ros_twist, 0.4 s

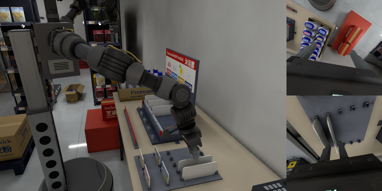R 473 -730 90, 29 -6 -96, 21 98 0, 24. L 494 343 449, 0 0 -100, 0 100 0, 110. Base. Camera 25 -1207 607, 39 84 -38, 90 -43 -1

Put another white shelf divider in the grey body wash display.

right_twist: {linear: {x: 0.026, y: -0.009, z: -0.091}, angular: {x: 0.00, y: 0.00, z: 0.00}}
right_gripper: {position: 0.024}
left_twist: {linear: {x: 0.000, y: 0.000, z: 0.000}, angular: {x: 0.00, y: 0.00, z: 0.00}}
left_gripper: {position: 0.110}
cmd_vel: {linear: {x: 0.000, y: 0.000}, angular: {z: 0.000}}
